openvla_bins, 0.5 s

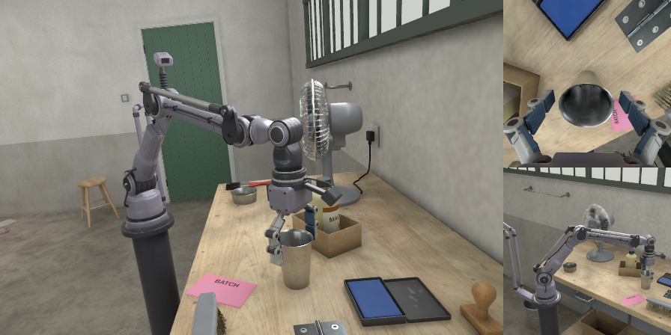R 87 165 636, 11 96 25, -67 25 -70, 106. Camera 1297, -9 -96 -25

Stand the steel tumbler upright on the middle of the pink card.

128 128 128 128 128 128 140
